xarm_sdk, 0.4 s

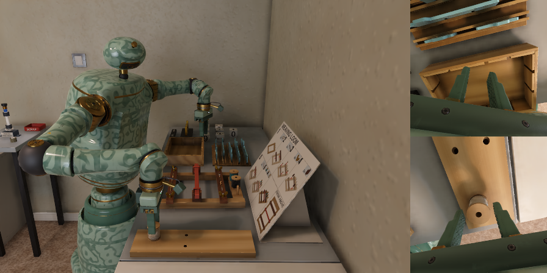R 445 -436 66, 0 0 -100, 24 -97 0, 48. L 396 262 127, 0 0 -100, -19 -98 0, 30. Base. Camera 797 -1134 602, -26 91 -32, 96 27 1
right.set_servo_cartesian([445.0, -436.2, 65.7, 180.0, 0.3, 13.6])
right.set_gripper_position(369)
left.set_servo_cartesian([396.1, 261.7, 127.4, -180.0, 0.2, -10.7])
left.set_gripper_position(233)
base.move(0.0, 0.0, 0.0)

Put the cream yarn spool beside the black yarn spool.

right.set_servo_cartesian([444.5, -436.0, 55.2, 180.0, 0.2, 13.5])
left.set_servo_cartesian([396.2, 261.8, 127.4, -180.0, 0.2, -10.7])
base.move(0.0, -0.1, 0.0)
